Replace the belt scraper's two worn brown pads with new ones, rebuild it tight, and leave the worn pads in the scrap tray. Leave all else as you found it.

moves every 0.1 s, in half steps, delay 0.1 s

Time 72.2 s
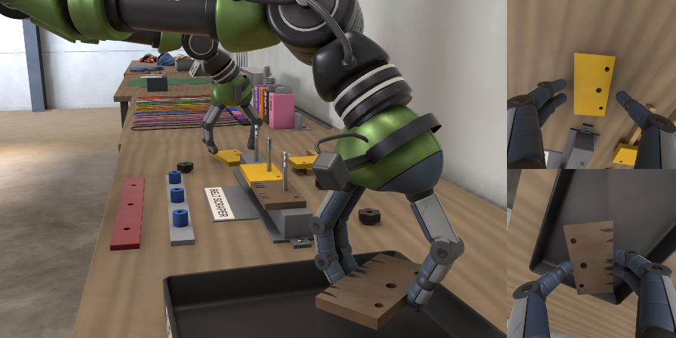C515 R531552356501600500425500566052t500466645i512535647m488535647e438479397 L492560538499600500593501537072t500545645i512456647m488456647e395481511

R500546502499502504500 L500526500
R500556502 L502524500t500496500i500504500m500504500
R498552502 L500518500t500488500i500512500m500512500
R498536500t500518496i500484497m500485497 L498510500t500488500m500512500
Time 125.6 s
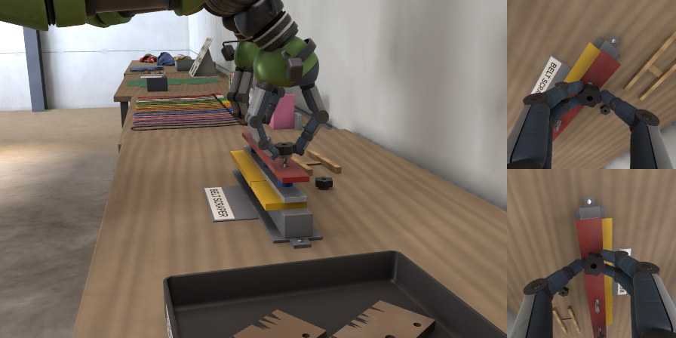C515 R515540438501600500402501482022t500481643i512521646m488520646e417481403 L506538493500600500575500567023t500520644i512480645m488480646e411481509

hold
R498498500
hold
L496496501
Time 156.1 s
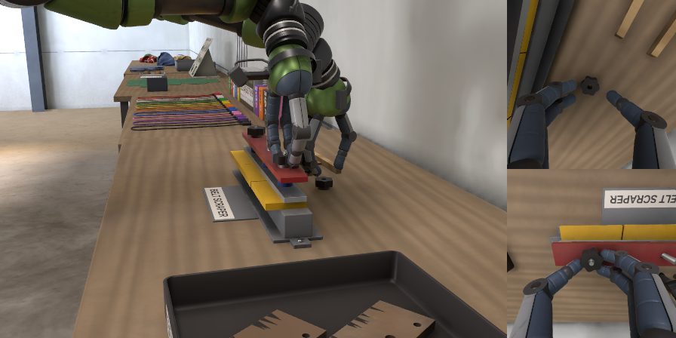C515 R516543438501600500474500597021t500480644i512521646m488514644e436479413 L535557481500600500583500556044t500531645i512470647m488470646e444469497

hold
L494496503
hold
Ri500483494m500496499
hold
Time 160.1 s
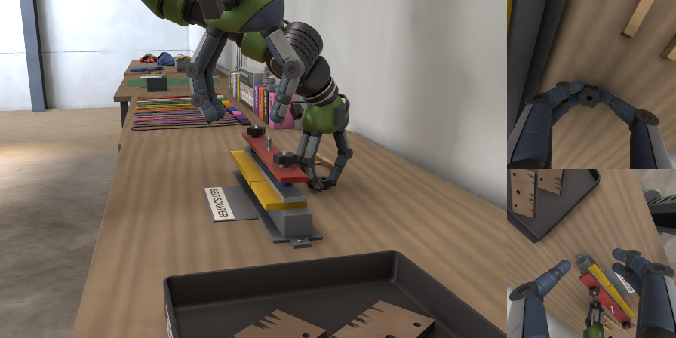C515 R501521403500600500406500534060t500461645i512538646m488538647e399479402 L535564481500600500583500556023t500520644i512480646m488479646e449466496

L498466500
L498436502
L496410503
L496384501
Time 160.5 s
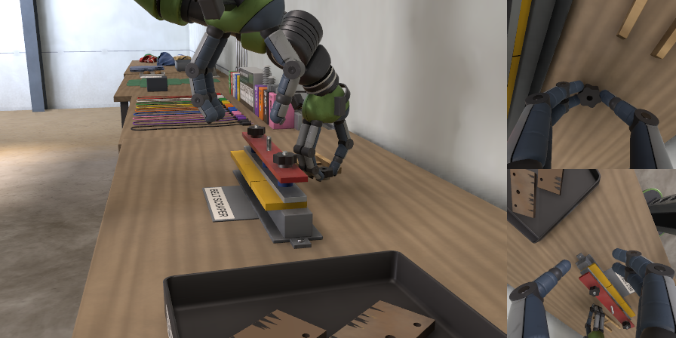C515 R501521403500600500406500534060t500461645i512538646m488538647e399479402 L535558481500600500583500556023t500520644i512480646m488479646e446468497

L491372497500498500500
L473376486500494500500
R498498500 L451390471500488500500
L422424454500482502500
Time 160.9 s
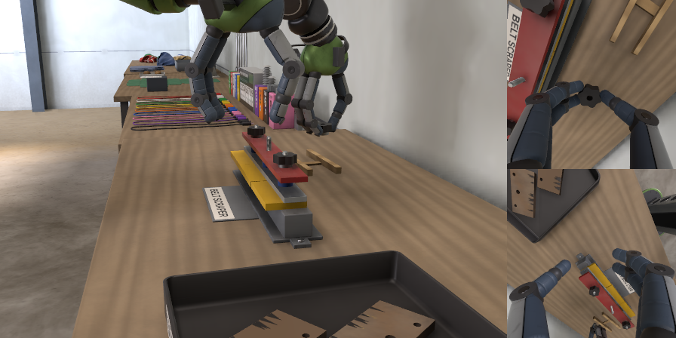C515 R501521403500600500406500534060t500461645i512538646m488538647e399479402 L533537480500600500582500557023t500520644i512480646m488479646e438472499

L403456438500476502500
L395490436500474502500
L399508439500476500500
L426526457500484500500
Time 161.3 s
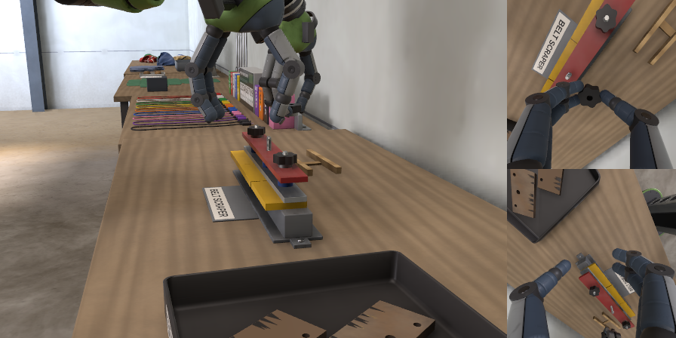C515 R501521403500600500406500534060t500461645i512538646m488538647e399479402 L520530472500600500575500566023t500520644i512480646m488479646e429476498

L457534474500490500500
L484528490
hold
L498504500
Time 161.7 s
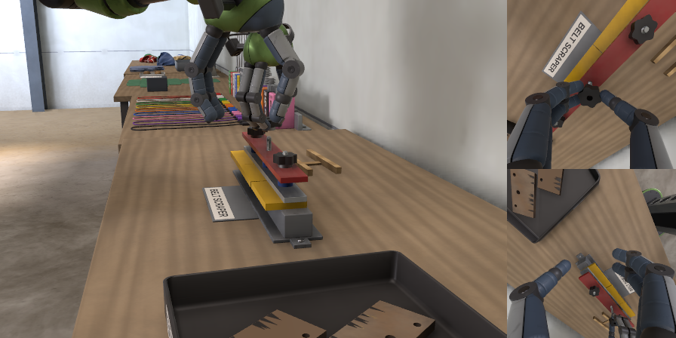C515 R501521403500600500406500534060t500461645i512538646m488538647e399479402 L510535466500600500570499572023t500520644i512480646m488479646e424477498

hold
hold
hold
L496502503
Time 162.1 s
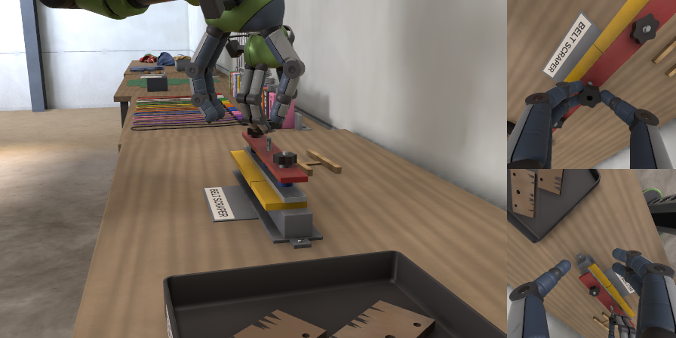C515 R501521403500600500406500534060t500461645i512538646m488538647e399479402 L510535466500600500570500572023t500520644i512480646m488479646e424477498

L496506503
L496512503
L498512502
L498512500
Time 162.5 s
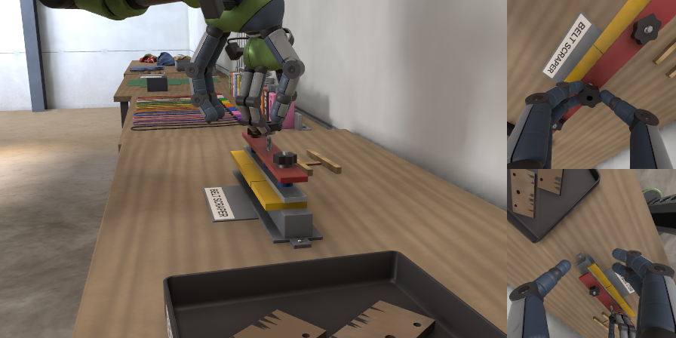C515 R501521403500600500406500534060t500461645i512538646m488538647e399479402 L510537466500600500569500572023t500520644i512480646m488479646e424477498

L498512500
L498512500
L498512500
L498512500
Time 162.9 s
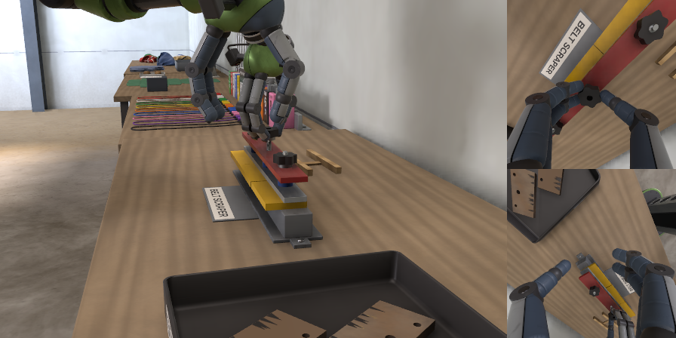C515 R501521403500600500406500534060t500461645i512538646m488538647e399479402 L510539466500600500570500572023t500520644i512480646m488479646e424477498

L496512503
L496512503
L498512502
L498508500
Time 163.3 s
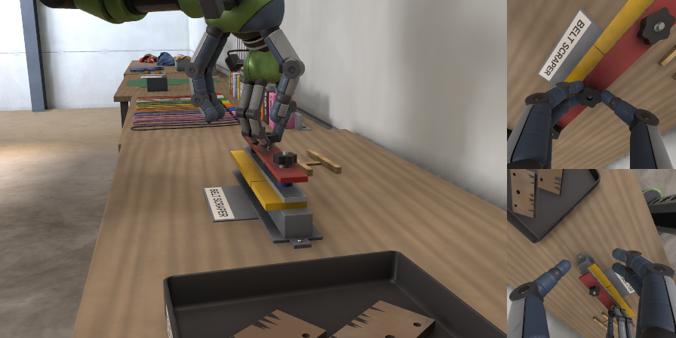C515 R501521403500600500406500534060t500461645i512538646m488538647e399479402 L510541466500600500570500572023t500520644i512480646m488479646e424477498

hold
hold
L498500500500524500500
L498500500500546500500
L496500503500564500500
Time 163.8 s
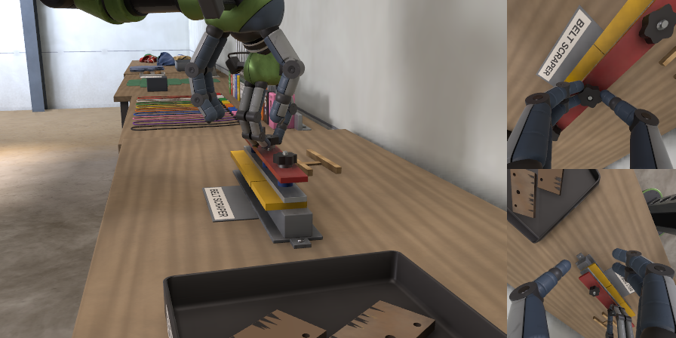C515 R501521403500600500406500534060t500461645i512538646m488538647e399479402 L510542466500600500571500570023t500520645i512481646m488479646e424477498

L496500503500566500500t500487496i500511497m500511497
L494500501500548500500t500496499i500504499m500504499
Lt500501500i500499500m500499500
L492500501t500502500i500498500m500498500
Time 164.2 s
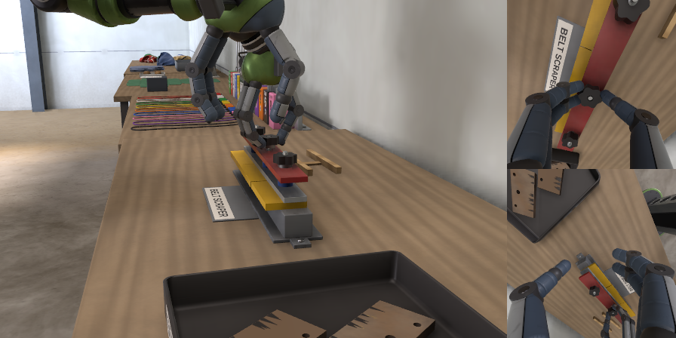C515 R501521403500600500406500534060t500461645i512538646m488538647e399479402 L510542466500600500591500541024t500521645i512481646m488479646e419479501

L490500504t500502499i500496500m500496500
L484500503t500503499i500495500m500495500
L476498504t500512500i500487500m500488500
L468496503t500522500i500480500m500481500
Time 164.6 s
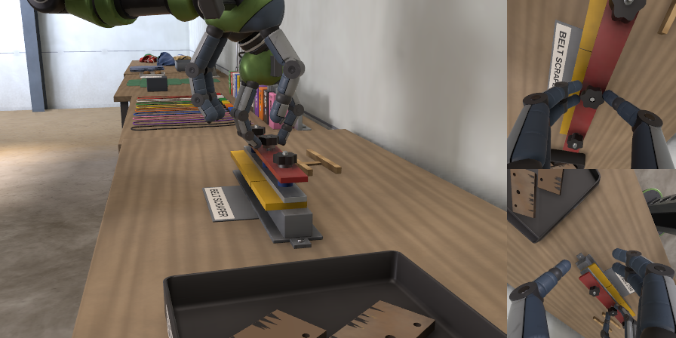C515 R501521403500600500406500534060t500461645i512538646m488538647e399479402 L509542466500600500593500538032t500526645i512477646m488476646e418479502

L460494504t500531498i500474500m500475500
L456494503t500529499i500474500m500475500
L455494499t500515500
L473496480t500504501
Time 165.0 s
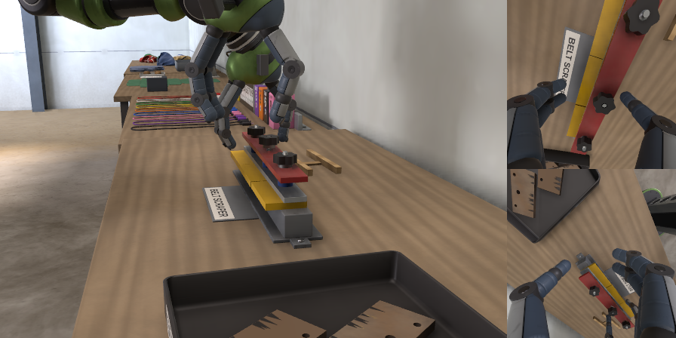C515 R501521403500600500406500534060t500461645i512538646m488538647e399479402 L503541466500600500593500538087t500556644i512452647m488451647e413480505

L493498459t500498501
L503500445
L499500441
L478500451t500495501
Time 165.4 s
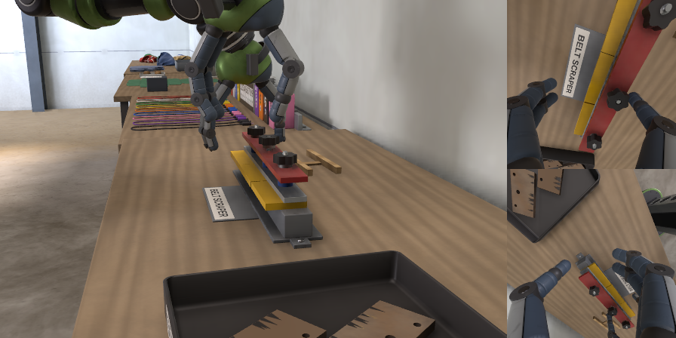C515 R501521403500600500406500534060t500461645i512538646m488538647e399479402 L500541462500600500592500538104t500563645i512443647m488443646e413480503

L458498466t500493501
L446498494t500492502
L445500521t500491502
L457500547t500491502
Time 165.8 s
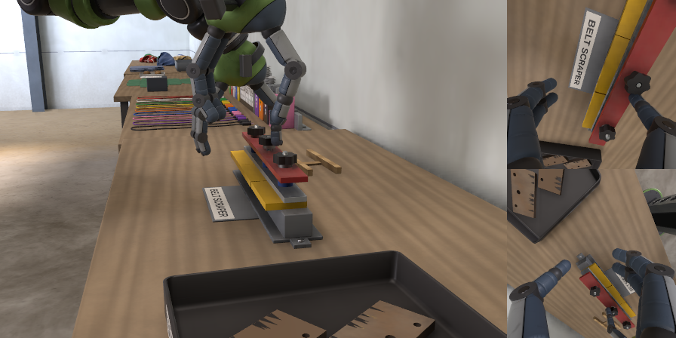C515 R501521402500600500406500534060t500461645i512538646m488538647e399479402 L497541454500600500593500537104t500563645i512443647m488443646e413480502

L476504565
L506502562t500501500
L530502546t500503499
L545500517t500505499
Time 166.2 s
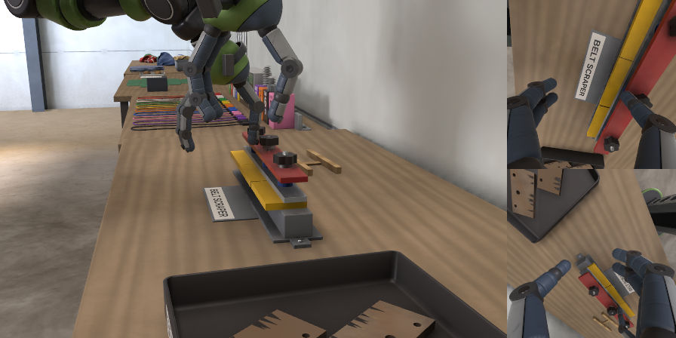C515 R500521403500600500406500534060t500461645i512538646m488538647e399479402 L491541462500600500593500537093t500553647i512443647m488443646e407481508

L549500490t500505499
L539498467t500506499
L526496449t500505499
L501498445
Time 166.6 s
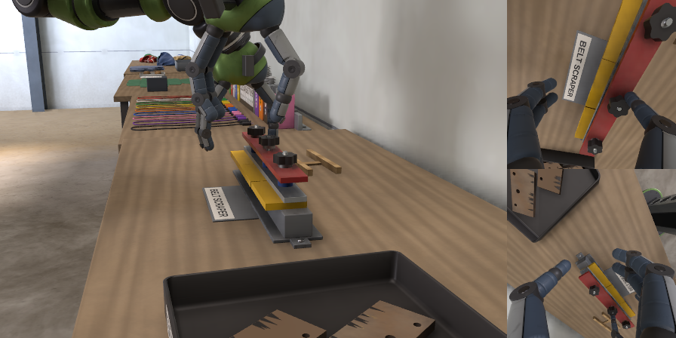C515 R501521403500600500406500534060t500461645i512538646m488538647e399479402 L499542464499600500592501539101t500560645i512443647m488443646e412480505

L479498447
L458500466t500496501
L446500490t500493501
L446500519t500492502
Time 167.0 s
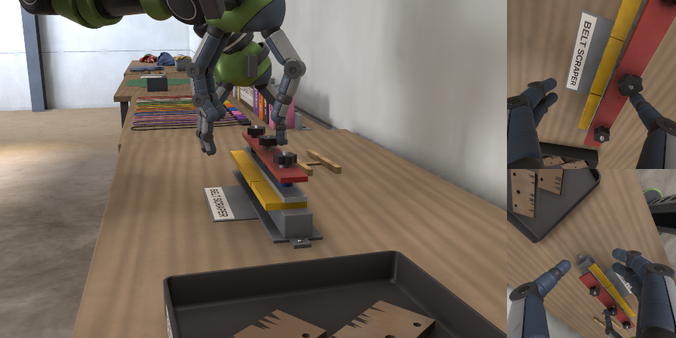C515 R501521403500600500406500534060t500461645i512538646m488538647e399479402 L500541456500600500592500538106t500565644i512443647m488443646e414480502

L454502544t500491502
L472504563t500494501
L495506570
L526502549t500504500
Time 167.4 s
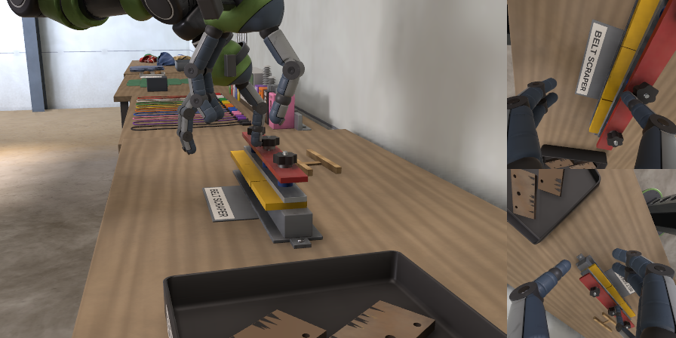C515 R501521402500600500406500534060t500461645i512538646m488538647e399479402 L492541458500600500593500536093t500552646i512443647m488443646e408481507

L547500525t500506499
L549500492t500506499
L542500469t500506499
L525498452t500506499
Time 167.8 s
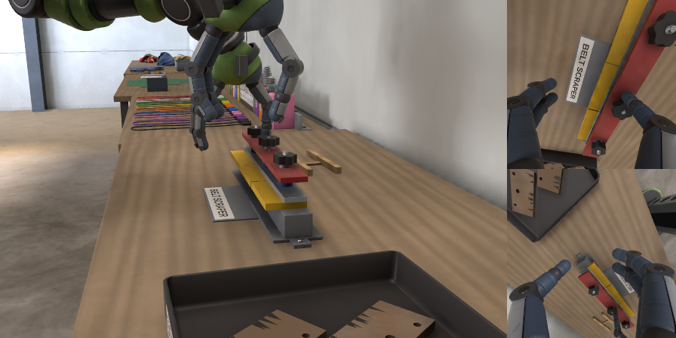C515 R501521404500600500406500534060t500461645i512538646m488538647e399479402 L496542466499600500593501538095t500554646i512443647m488443646e410481506

L505498444
L478498451t500498500
L460498464t500496501
L446500488t500494502
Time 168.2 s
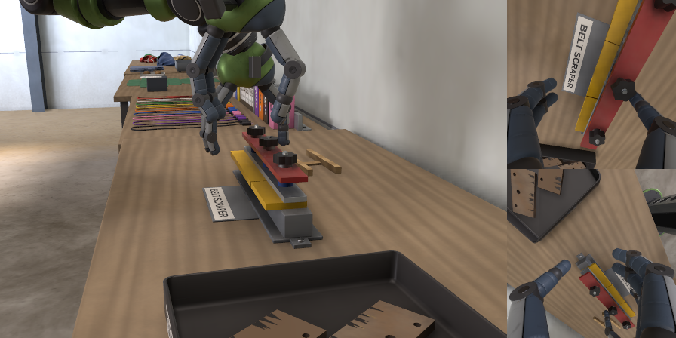C515 R501521403500600500406500534060t500461645i512538646m488538647e399479402 L501542458500600500592500538105t500564644i512443647m488443646e415480502

L444500515t500492502
L452502542t500491502
L467504562t500493501
L495506570
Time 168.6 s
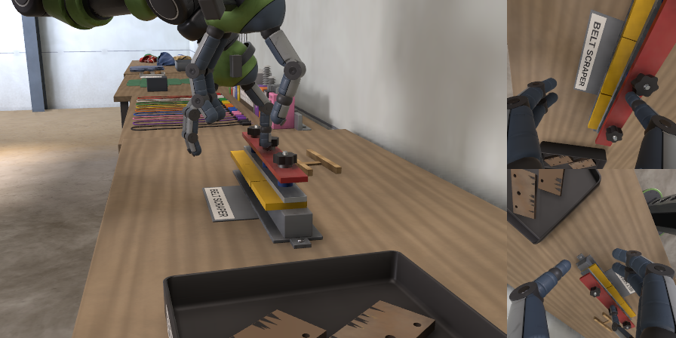C515 R501521402500600500406500534060t500461645i512538646m488538647e399479402 L493541455500600499594500535096t500556646i512443647m488443646e410480505

R499498506 L525502553t500504499
L545500525t500506499
L550500496t500506499
L542498471t500507499
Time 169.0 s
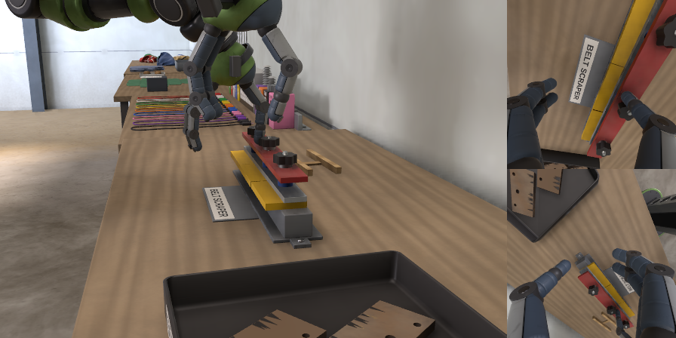C515 R501521404500600500406500534060t500461645i512538646m488538647e399479402 L495542465500600500593500538094t500554646i512443647m488443646e408481507

L527498453t500506499
L503498445
L481498446
L462500464t500497501
